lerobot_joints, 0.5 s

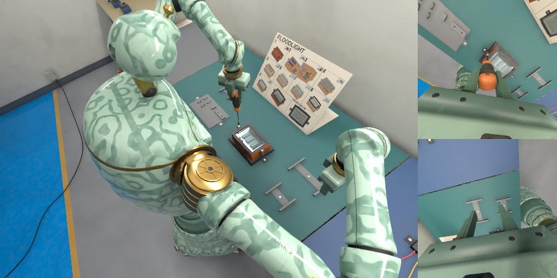R joints 73 80 -62 124 130 -119 -6, 369 -367 231, 0 0 -100, -100 0 0, 48. L joints 127 26 -117 124 128 -77 138, 361 91 241, 1 0 -100, 48 -88 0, 33. Torso joints 347. Base. Camera 36 -443 855, 17 57 -81, 84 -51 -18
{"right_j1.pos": 73.1, "right_j2.pos": 79.6, "right_j3.pos": -61.9, "right_j4.pos": 124.3, "right_j5.pos": 129.5, "right_j6.pos": -118.5, "right_j7.pos": -6.1, "right_grip.pos": 44, "left_j1.pos": 126.7, "left_j2.pos": 25.9, "left_j3.pos": -117.4, "left_j4.pos": 123.8, "left_j5.pos": 127.9, "left_j6.pos": -76.9, "left_j7.pos": 138.3, "left_grip.pos": 30, "t1.pos": 347.4, "forward.pos": 0.0, "left.pos": 0.0, "turn_left.pos": 0.0}

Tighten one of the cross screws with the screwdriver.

{"right_j1.pos": 73.1, "right_j2.pos": 79.6, "right_j3.pos": -61.9, "right_j4.pos": 124.3, "right_j5.pos": 129.5, "right_j6.pos": -118.5, "right_j7.pos": -6.1, "right_grip.pos": 44, "left_j1.pos": 125.4, "left_j2.pos": 25.7, "left_j3.pos": -118.0, "left_j4.pos": 123.7, "left_j5.pos": 126.0, "left_j6.pos": -76.0, "left_j7.pos": 138.6, "left_grip.pos": 21, "t1.pos": 347.4, "forward.pos": 0.0, "left.pos": 0.0, "turn_left.pos": 0.0}
